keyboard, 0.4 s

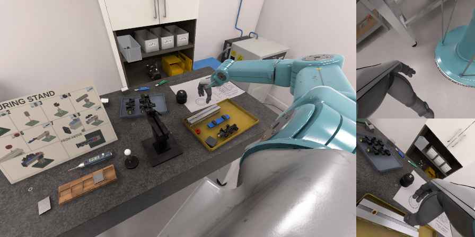R 135 500 653, 1 100 0, -39 1 92, 47, tips 15 16 125, 21 78 125, 4 78 126. L -198 895 -341, 35 88 -32, 66 -47 -59, 96, tips 15 12 123, 21 -106 124, 4 -106 125. Base. Head -48 45. Camera 1477, 0 71 71, 100 0 0

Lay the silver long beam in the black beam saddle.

R> d6 f42 s23 q11
